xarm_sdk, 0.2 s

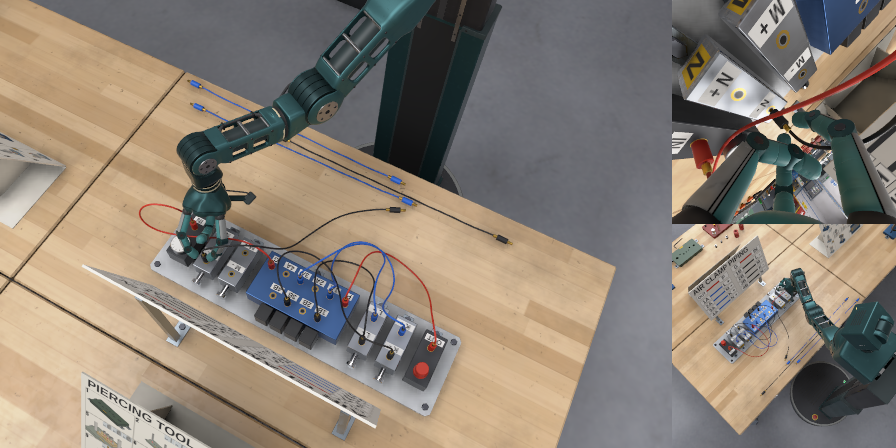R 653 -211 91, 65 21 -73, 70 22 68, 29, tips 0 30 107, 17 10 152, -17 10 152. Base. Camera 975 245 1233, -40 -19 -90, -46 89 2
arm.set_servo_cartesian([653.3, -210.8, 90.6, 137.1, -0.2, 107.6])
arm.set_gripper_position(168)
arm.move_thumb(0.0, 29.6, 106.6)
arm.move_index(17.3, 10.0, 152.3)
arm.move_middle(-16.6, 9.6, 152.3)
base.move(0.0, 0.0, 0.0)

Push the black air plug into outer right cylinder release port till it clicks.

arm.set_servo_cartesian([653.6, -210.6, 90.5, 137.1, -0.2, 107.6])
arm.set_gripper_position(85)
arm.move_index(7.3, 4.0, 150.3)
arm.move_middle(-6.6, 3.6, 150.3)
